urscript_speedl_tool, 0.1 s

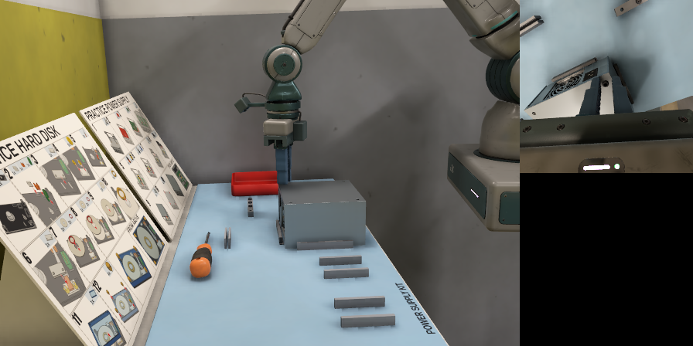R 40 258 1014, 0 100 0, 32 0 95, 15. Base. Camera 369, -1 24 97, 100 3 0

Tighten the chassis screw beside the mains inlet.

speedl(in_tool([-0.004, 0.002, 0.000, 0.00, 0.01, -2.17]), a=5)
rq_move(221)
set_base([0.000, 0.000, 0.00])
